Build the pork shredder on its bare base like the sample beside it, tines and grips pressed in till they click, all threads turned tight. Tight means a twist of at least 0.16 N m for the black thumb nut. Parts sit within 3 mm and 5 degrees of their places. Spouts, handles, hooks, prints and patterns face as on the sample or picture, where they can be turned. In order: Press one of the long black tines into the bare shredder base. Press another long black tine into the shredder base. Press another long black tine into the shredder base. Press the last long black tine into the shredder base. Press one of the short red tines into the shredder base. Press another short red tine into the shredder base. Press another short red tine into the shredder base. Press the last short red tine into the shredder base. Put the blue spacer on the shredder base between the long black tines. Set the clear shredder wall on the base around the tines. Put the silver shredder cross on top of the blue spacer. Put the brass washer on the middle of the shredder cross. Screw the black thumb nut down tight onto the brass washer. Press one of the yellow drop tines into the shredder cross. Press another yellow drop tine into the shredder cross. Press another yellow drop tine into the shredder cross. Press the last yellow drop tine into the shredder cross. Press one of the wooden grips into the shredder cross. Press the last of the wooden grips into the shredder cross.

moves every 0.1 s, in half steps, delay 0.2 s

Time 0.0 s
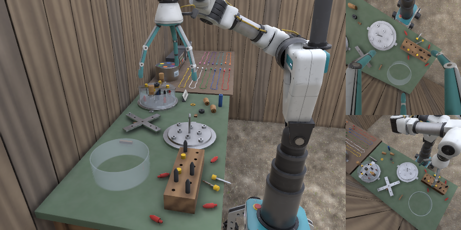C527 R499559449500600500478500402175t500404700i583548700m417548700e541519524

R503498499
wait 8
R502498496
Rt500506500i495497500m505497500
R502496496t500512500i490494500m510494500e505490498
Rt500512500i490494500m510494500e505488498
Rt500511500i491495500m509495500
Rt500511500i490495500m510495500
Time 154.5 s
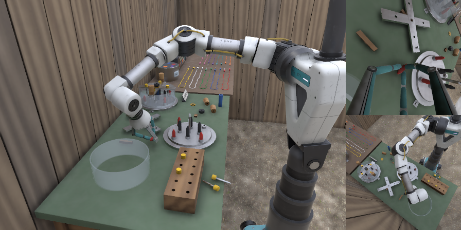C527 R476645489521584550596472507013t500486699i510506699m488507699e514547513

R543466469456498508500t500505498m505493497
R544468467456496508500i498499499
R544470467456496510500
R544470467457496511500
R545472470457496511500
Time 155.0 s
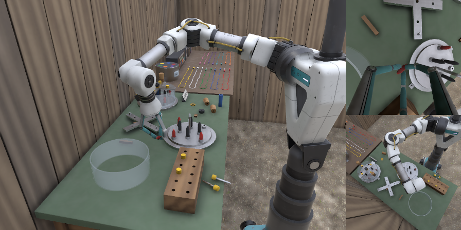C527 R485639481514597522597483517013t500486699i509506698m488507699e522542533

R545472470457496511500
R546472468456496510500
R546474468456496510500e565522579
R546474468457496511500e568524576
R546474468457498513500i500499500
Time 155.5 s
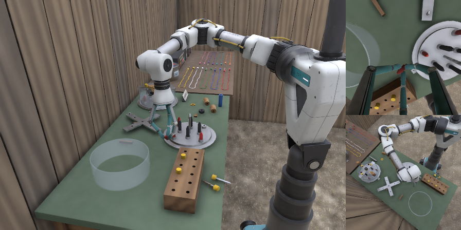C527 R493633472504599490597498523013t500486699i509506698m488507699e534545552

R546476468458498514500
R546476468458498514500
R544476467457496516500
R546476468457496516500
R543478469457496516500t500504499i500501500m505494498
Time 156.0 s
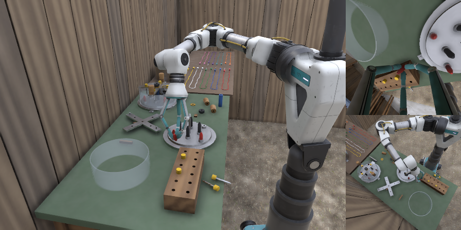C527 R502628463495591459596516523013t500486699i510505698m488507699e549551567

R540482470463498514500i501501500m504495498
R534490474468498512500
R525504481478500510500i497498499m505496498
R515516487487500505500m505495498
R508516493493500501500i499499500m504495498
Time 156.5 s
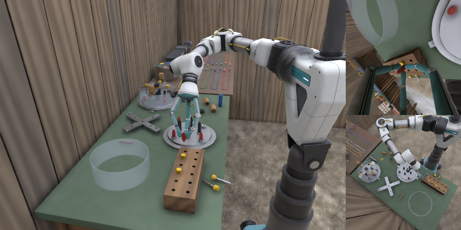C527 R510623456487575435593532518014t500486699i511506698m488507699e565559577

hold
hold
hold
R502510496496500503500
R501524498492500503500
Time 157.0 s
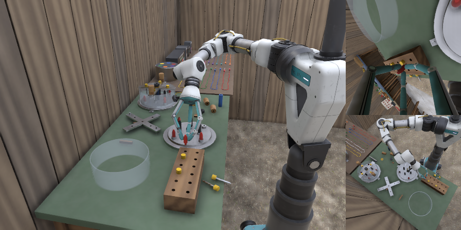C527 R511625455486572432592534517013t500486699i510506698m488507699e568561578

R501532498490500502500
R502532501493500501500
R503524499495500502500
R504518497497500501500
R502514496
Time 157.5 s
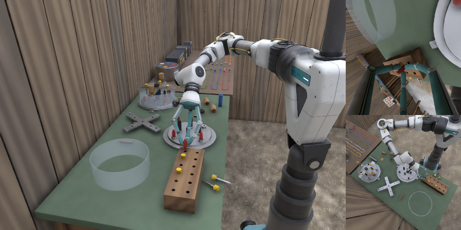C527 R511631454485568428592536515013t500486699i510506698m488507699e570565579

R502512496
hold
hold
hold
R501500498
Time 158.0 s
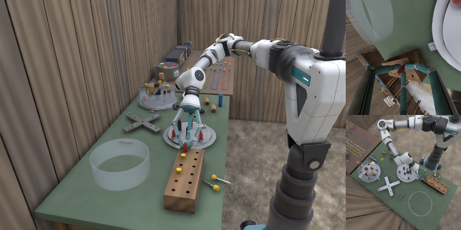C527 R511634454485568428592537515013t500486699i510506698m488507699e569566579

R501502498t500503499m503496499
R504500497t500501500m501499500
R504496497t500499500i501500500m499500500
Ri501501500m499500500
Rt500499500
hold
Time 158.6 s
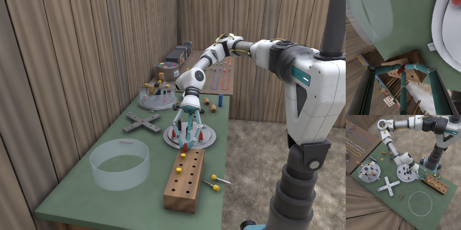C527 R511634454485568428592537515015t500485699i510506698m487508699e569566579

hold
hold
R503496495505500498500
R503494495512498497500
R502492490521498497500e465472486
